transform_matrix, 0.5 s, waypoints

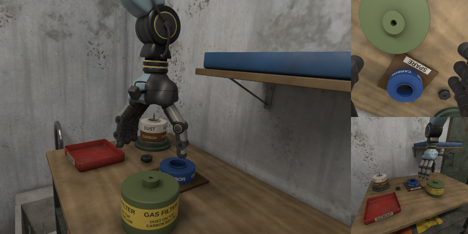R 642 -167 177, 0 0 -100, -47 88 0, 139, tips 0 -82 176, 30 79 178, 0 80 178, -30 78 179. Camera 359 -614 379, 60 76 -24, 79 -61 6
matrix: -0.885 -0.466 -0.004 0.642 -0.466 0.885 -0.003 -0.167 0.005 -0.001 -1.000 0.177; gripper: 0.139; thumb: 0.000 -0.082 0.176; index: 0.030 0.079 0.178; middle: 0.000 0.080 0.178; ring: -0.030 0.078 0.179

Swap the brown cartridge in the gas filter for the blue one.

matrix: -0.884 -0.467 -0.008 0.753 -0.467 0.884 -0.003 0.006 0.008 0.001 -1.000 0.181; gripper: 0.137
